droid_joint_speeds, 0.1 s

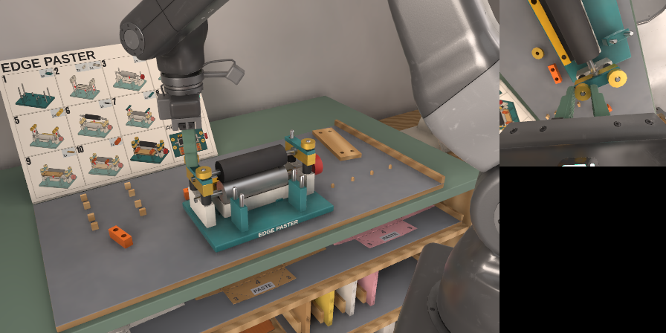R joints 2 40 84 0 56 142, 569 -80 960, 0 0 -100, -60 80 0, 24. Torso joints 486. Base. Camera 122 483 1319, 44 -76 -48, -87 -49 -4

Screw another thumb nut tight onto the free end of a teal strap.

[0.00, 0.00, 0.00, 0.00, 0.00, 0.04, 0.64, 0.000, 0.000, 0.000, 0.00]
